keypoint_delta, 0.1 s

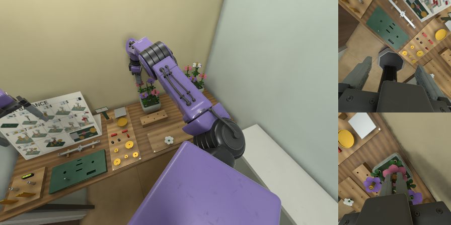R -196 503 653, -9 100 0, 3 0 100, 11. L -443 325 190, 0 100 0, 57 0 82, 94. Base. Head -55 52. Camera 730, 0 79 61, 100 0 0

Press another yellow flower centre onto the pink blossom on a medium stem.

R501502500500500511499500490 L500500500 B500500500 E501500
